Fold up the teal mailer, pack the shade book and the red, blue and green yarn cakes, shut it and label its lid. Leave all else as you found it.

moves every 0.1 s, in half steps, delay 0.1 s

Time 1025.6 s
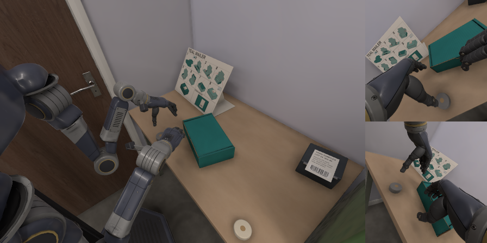C542 R473635369501592540534463586058t515511624i521583625m504583625r487584622l473586609e430640272 L464629403505600504415507448096t515511623i521400626m504396625r487395622l472397603e403637355

hold
hold
hold
hold
hold
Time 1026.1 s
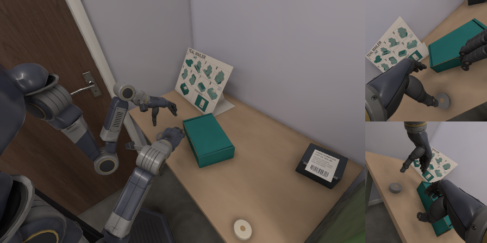C542 R472634369501592540534463586058t515511624i521583625m504583625r487584622l473586609e430640272 L464628403506600504415507448096t515511623i521400626m504396625r487395622l472397603e403637355

R536498480505508494500t500503500i500498500m500497500r500498500l500499500 L511498507500516502500t500495501i500498499m500503500r500502500l500502501
R576498462509514489500t500511500i500489500m500489500r500489500l500490500 L526496517500530502500t500485501i500507499m500512500r500510500l500508504
R591498455511518487500t500512500i500488500m500488500r500488500l500489500 L532494519498534502500t500484501i500507499m500513500r500511500l500508504
R589498455511518487500t500511500i500488500m500488500r500488500l500490500 L532494519498536502500t500487500i500507499m500512500r500511500l500507503
R587498455511518487500t500509500i500494500m500495500r500494500l500491500 L530494519500536502500t500488500i500509499m500512500r500511500l500509503
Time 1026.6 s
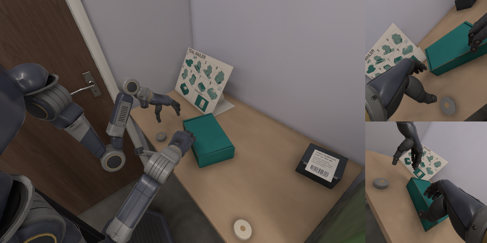C542 R486634363510589544539456581040t515519625i521574626m504574625r487575622l473577610e429640270 L469628406504600502407505465077t515498624i521407626m504406625r487404622l472404606e412634357

R587498457509518487500t500503500i500494500m500495500r500494500l500496500 L530494521500536502500t500486500i500512500m500512500r500511500l500510502
R587498457509518487500t500503500l500496500 L530494521498536500500t500493500i500512500m500512500r500511500l500514501
R589498457511518487500t500502499 L530494519498534500500t500497500i500510500m500505500r500511500l500511500
R589498457511518487500t500508498i500496499m500497499 L530494519500534502500t500498500i500505500m500505500r500505500l500504500
R589498457509516487500t500501500i499500500m500499500 L532494519500536502500i500504500r500504500l500502500
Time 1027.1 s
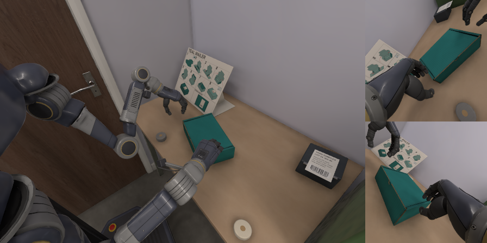C542 R512634351528582550545443568024t515527624i521565626m504566625r488566622l473569610e429640270 L478627412503600499400503498047t515484624i521422625m504423625r487421622l473421609e426627365

R587498457509516487500i500501500 L532494519498536502500t500501500i500501500m499500500
R587498457511518487500 L530494519498534502500t500496500i500504500m500501500
R587498459511518487500 L530494519498534500500t500498500i500501500
R589498457511518487500 L530494519500536500500t500496500i500502500e530460537
R589498457509518487500 L530494519500536502500t500500499i500499500
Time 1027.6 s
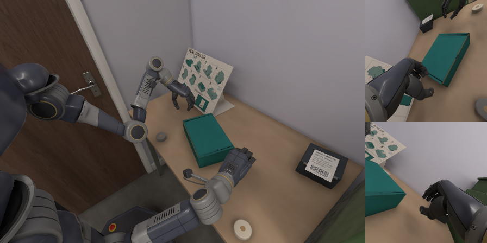C542 R538633340546572552548431554022t515528624i521565625m504565625r488566622l473568610e435640276 L487625418500600497405501532040t515481624i521427625m504425625r487424622l473423609e435618377

R587498457509518487500 L530494519498534502500t500501500
R587498459511518487500 L530494519498534502500t500501500
R587498459511518487500 L528494519500532500500i500499500
R587498457509518487500 L517496512500520500500
R587498459509518487500e557476530
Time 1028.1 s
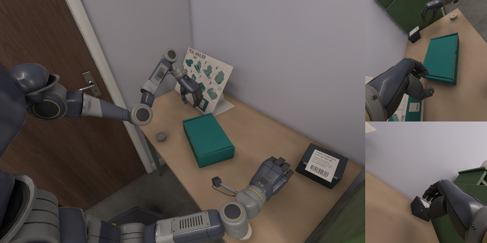C542 R564632328562561550547421539022t515528624i521565625m504565625r488566622l473568610e446637282 L496624423497600496421500562040t515481624i521426625m504426625r487424622l473423609e441606388

R588506465509518487500
R585520475509516489500
R573546496505510492500
R557562516
R528542517
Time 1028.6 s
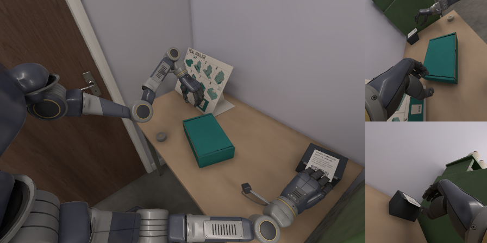C542 R588637321574550545543413525022t515528624i521565625m504565625r488566622l473568610e464628290 L496624424497600496423500564040t515481624i521426625m504426625r487424622l473423609e441605389

R505512507
hold
R496498500
hold
R500500502
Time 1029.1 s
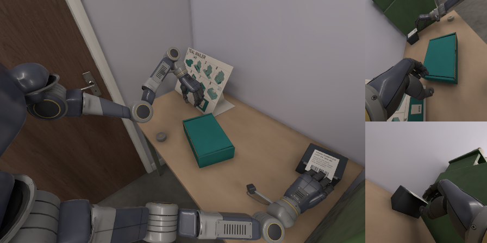C542 R592643323575550544543413526022t515528624i521565625m504565625r488566622l473568610e469625291 L496624424497600496423500564040t515481624i521426625m504426625r487424622l473423609e441605389

R511498511
R522498520
R528498523
R528498519
R517496512
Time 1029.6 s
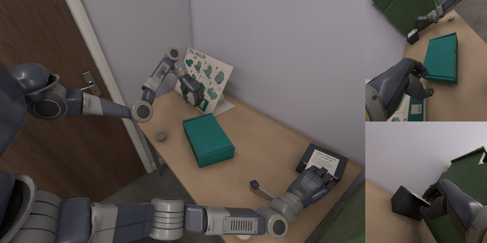C542 R597643327575550544543413525022t515528624i521565625m504565625r488566622l473568610e475620292 L496624424497600496423500564040t515481624i521426625m504426625r487424622l473423609e441605389

hold
hold
Rt500504500i500496500m500495500r500495500l500495500
Rt500505500i500495500r500494500
Ri500495500m500494500r500494500l500494499
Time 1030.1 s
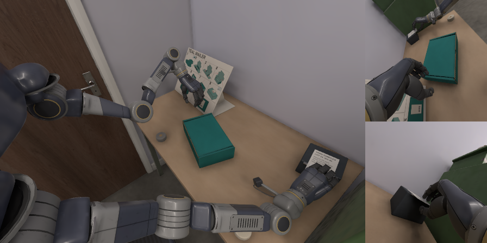C542 R599643329575550544543413526021t515529624i521565625m504564626r487565622l473567610e479617292 L496624424497600496423500564040t515481624i521426625m504426625r487424622l473423609e441605389

Rt500504500i500495500m500494500r500494500l500494500
Rt500504500i500495500m500494500r500494500l500494500
Rt500504500i500495500m500499500r500494500l500495500
Rt499504500i500494500m500500499r500494499l500494500
Rt499505500i500499500
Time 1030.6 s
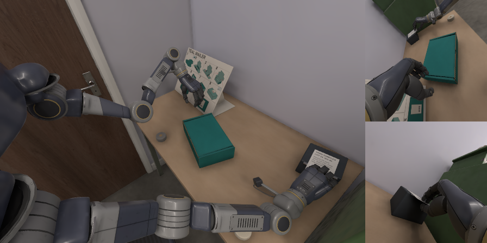C542 R599643329575550544543413526006t516536624i521557626m504557626r487555622l473558609e479617292 L496624424497600496423500564040t515481624i521426625m504426625r487424622l473423609e441605389

Rt500505500r500499499
Rt500505500
Rt501504499i499494499m500499500r501498499l500498500
Rt501507497i499491498m500498499
hold
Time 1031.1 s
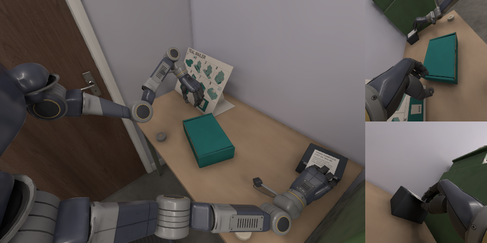C542 R599643329575550544543413526003t515539625i521557626m504558625r487554622l473553610e479617292 L496624424497600496423500564040t515481624i521426625m504426625r487424622l473423609e441605389

Rr500499499
Ri500494498
hold
hold
Rt500505498
